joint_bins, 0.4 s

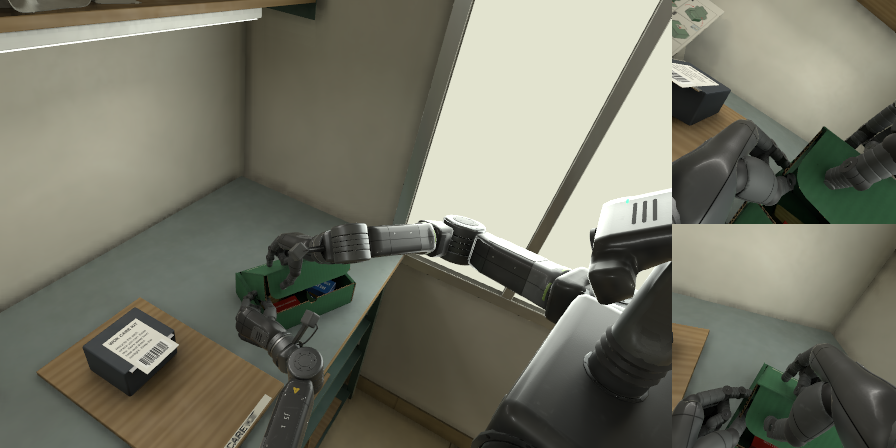R joints 79 17 -74 95 31 -82 87, 575 28 999, 23 24 -94, 97 -17 19, 32, tips 15 14 124, 15 78 125, 6 43 74, -10 40 66, -22 39 59. L joints 39 29 -62 101 -38 -55 156, 591 66 935, 75 -63 -22, -66 -72 -19, 0, tips 15 -38 124, 16 -55 125, 7 -45 63, -10 -43 56, -22 -42 50. Torso joints 290. Base. Camera 83 468 1621, 51 -64 -58, -71 -69 14

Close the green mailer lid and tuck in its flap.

130 125 133 112 148 130 118 53 128 129 129 128 128 128 128 128 128 128 128 128 128 128 128 128 128 128 128 128 128 128 0 129 129 128 128 127 128 128 128 130 128 129 129 128 128 129 128 128 128 128
